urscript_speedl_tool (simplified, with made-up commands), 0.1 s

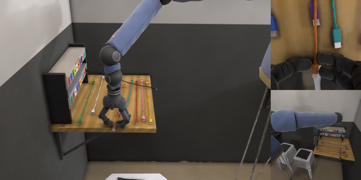R -92 699 946, 0 100 1, 98 0 -19, 12, tips 0 -19 158, 15 13 160, -15 17 159. Base. Camera 1557, 0 47 88, 100 -1 0

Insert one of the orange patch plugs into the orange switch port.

speedl(in_tool([0.000, 0.000, 0.000, 0.00, 0.00, 0.00]), a=5)
rq_move(217)
set_thumb([0.000, 0.000, 0.000])
set_index([0.000, 0.000, 0.000])
set_middle([0.000, 0.012, 0.005])
set_base([0.000, 0.000, 0.00])
